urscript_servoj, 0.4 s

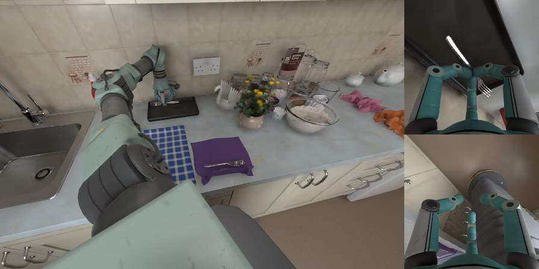R joints 86 43 -72 133 145 -129 -42, 356 -170 1020, 0 0 -100, -100 0 0, 37, tips 0 -26 147, 23 13 146, -24 14 147. L joints 29 85 -20 56 -138 116 170, 308 757 958, 0 1 -100, -49 -87 -1, 2, tips 0 11 132, 7 -4 131, -7 -4 131. Torso joints 376. Base. Head 55 45. Camera 71 70 1413, 40 58 -71, 82 -57 0
servoj([1.5065, 0.7444, -1.2581, 2.3283, 2.5308, -2.2565, -0.7371]) # right
rq_move(188) # right
set_thumb([0.000, -0.026, 0.147]) # right
set_index([0.023, 0.013, 0.146]) # right
set_middle([-0.024, 0.014, 0.147]) # right
servoj([0.5110, 1.4849, -0.3536, 0.9770, -2.4027, 2.0280, 2.9612]) # left
rq_move(251) # left
set_thumb([0.000, 0.011, 0.132]) # left
set_index([0.007, -0.004, 0.131]) # left
set_middle([-0.007, -0.004, 0.131]) # left
set_torso([0.376])
set_base([0.000, 0.000, 0.0000])
set_head([0.9597, 0.7836])

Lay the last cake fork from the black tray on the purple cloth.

servoj([1.5231, 0.7434, -1.2601, 2.3233, 2.5447, -2.2553, -0.7384]) # right
set_thumb([0.000, -0.026, 0.146]) # right
set_index([0.024, 0.014, 0.147]) # right
set_middle([-0.023, 0.014, 0.147]) # right
servoj([0.1998, 1.6133, -0.2421, 1.1284, -2.1049, 1.8796, 3.0500]) # left
rq_move(255) # left
set_thumb([0.000, 0.008, 0.130]) # left
set_index([0.003, -0.002, 0.129]) # left
set_middle([-0.003, -0.002, 0.128]) # left
set_torso([0.371])
set_base([0.000, 0.000, -0.0003])
set_head([0.9573, 0.7843])
